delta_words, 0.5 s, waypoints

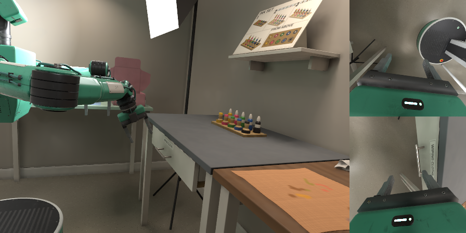R -125 252 937, 41 90 15, 85 -44 29, 80. L -354 191 1051, -1 100 0, -95 -1 -32, 89. Base. Camera 1040, 1 17 99, 100 -8 0

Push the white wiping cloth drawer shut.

R left 56 up 44 near 22 tipnear 4 tipleft 12 open 30 L up 1 tipaway 0 open 17 B500500500
